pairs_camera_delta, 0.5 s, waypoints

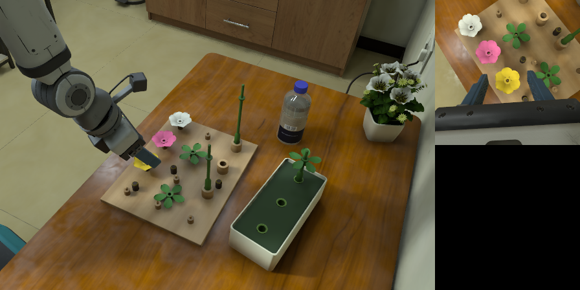R -143 8 760, 38 41 83, 56 61 -55, 66. Camera 631, 4 -69 -72

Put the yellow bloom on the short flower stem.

position x=-3 y=+22 z=+23 rotation rx=-0.3 ry=-0.3 rz=+0.2 grip=-13
